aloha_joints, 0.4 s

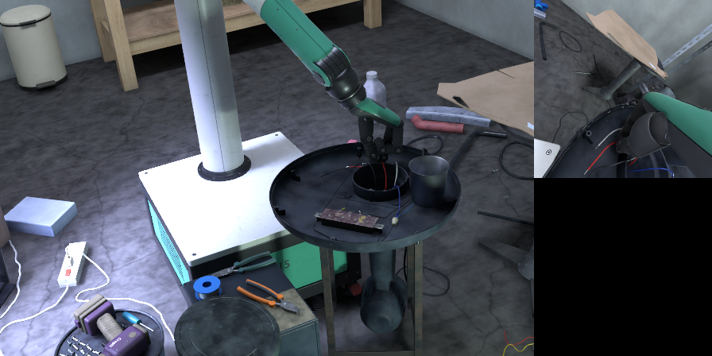R joints -36 -2 48 36 -20 -74, 338 241 466, 13 -16 -98, 27 96 -12, 0, tips 22 50 155, 25 67 156, 9 54 92. Camera 1606 -486 1303, -81 29 -51, 39 91 -11
[-0.625, -0.032, 0.835, 0.634, -0.355, -1.290, 0.00, 0.022, 0.050, 0.155, 0.025, 0.067, 0.156, 0.009, 0.054, 0.092]

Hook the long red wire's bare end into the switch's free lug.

[-0.622, -0.064, 0.914, 0.571, -0.398, -1.228, 0.00, 0.022, 0.061, 0.151, 0.026, 0.058, 0.153, 0.009, 0.054, 0.085]
